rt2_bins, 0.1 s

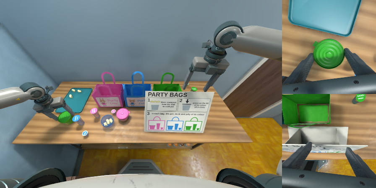R 500 -296 290, 0 0 -100, -15 -99 0, 101. L 446 530 66, 1 1 -100, 35 -94 -1, 91. Base. Head 0 49. Camera 133 1 659, 66 0 -75, 0 -100 0

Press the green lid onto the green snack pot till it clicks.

0 128 128 128 128 128 128 55 128 128 128 128 128 128 90 128 128 128 128 128
